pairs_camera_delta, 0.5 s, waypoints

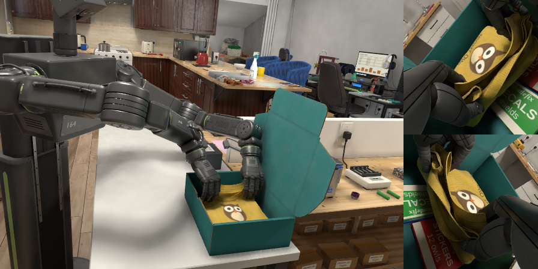R 22 189 926, -7 96 28, 75 24 -62, 4, tips 11 32 104, 16 49 105, 3 49 106, -11 43 102, -23 43 92. L 139 186 967, -7 96 27, -4 -28 96, 3, tips 17 -33 103, 16 -51 105, 4 -48 105, -10 -45 102, -23 -46 92. Base. Camera 1302, 9 -95 -31

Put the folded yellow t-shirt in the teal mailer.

R: position x=-3 y=+2 z=+9 rotation rx=+0.5 ry=+0.0 rz=+0.1 grip=-4 thumb thumb_x=+4 thumb_y=+21 thumb_z=-10 index index_x=+0 index_y=-12 index_z=-4 middle middle_x=+1 middle_y=-9 middle_z=-4 ring ring_x=+0 ring_y=-1 ring_z=+0 little little_x=+0 little_y=+0 little_z=+0 | L: position x=-2 y=+1 z=+9 rotation rx=+0.1 ry=+0.0 rz=+0.1 grip=-3 thumb thumb_x=-1 thumb_y=-19 thumb_z=-9 index index_x=+0 index_y=+12 index_z=-4 middle middle_x=+0 middle_y=+5 middle_z=-3 ring ring_x=+0 ring_y=+1 ring_z=+0 | base forward=+0 left=+0 turn_left=+0.0
